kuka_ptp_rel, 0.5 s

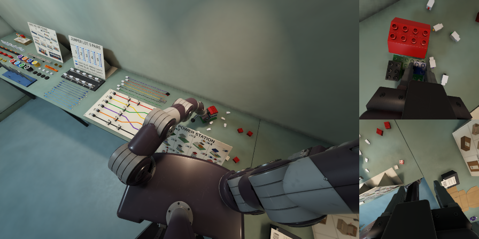R joints 61 -5 18 122 0 45 -31, 192 -429 405, 0 0 -100, -50 -87 0, 74. L joints -23 81 27 36 47 20 -76, 564 -90 39, 25 -38 -89, -84 -55 0, 30. Torso joints 846. Base. Head 12 60. Camera 8 12 925, 49 10 -87, 21 -98 0

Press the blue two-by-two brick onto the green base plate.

L: PTP_REL {A1 -0.50, A2 2.89, A3 -2.93, A4 -0.86, A5 -1.97, A6 0.65, A7 2.09}
L: GRIP(0.0)
